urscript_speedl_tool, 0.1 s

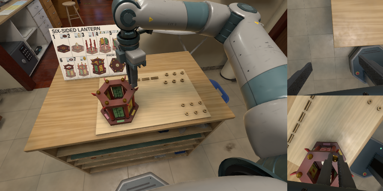R -44 377 381, 1 100 0, 54 0 -84, 15. L -515 348 158, 0 100 0, 97 0 25, 128. Base. Head -14 50. Camera 576, 0 77 64, 100 0 0

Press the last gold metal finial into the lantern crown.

speedl(in_tool([-0.003, -0.001, 0.011, 0.00, 0.00, 0.00]), a=5) # right
rq_move(254) # right
speedl(in_tool([0.000, 0.000, 0.000, 0.00, 0.00, 0.00]), a=5) # left
rq_move(0) # left
set_base([0.000, 0.000, 0.00])
set_head([0.00, 0.00])
